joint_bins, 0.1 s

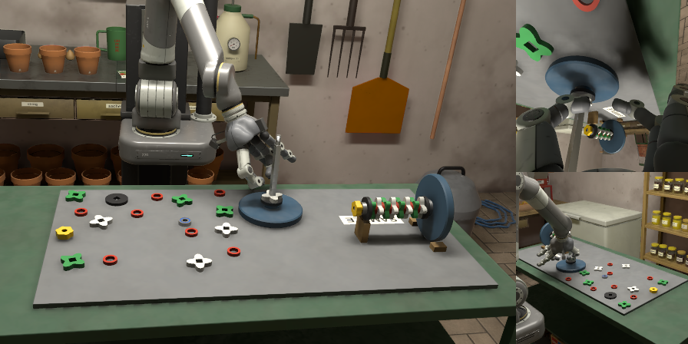R joints 4 1 27 129 33 31 -164, 488 271 76, 31 46 -84, -83 56 0, 34, tips 0 -31 157, 30 120 161, 0 26 159, -30 121 160. Torso joints 621. Base. Camera 1807 -28 713, -89 19 -41, 16 98 9

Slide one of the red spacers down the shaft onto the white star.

124 124 132 130 117 129 145 54 128 124 129 128 130 126 128 133 131 128 129 127 128 128 128 128
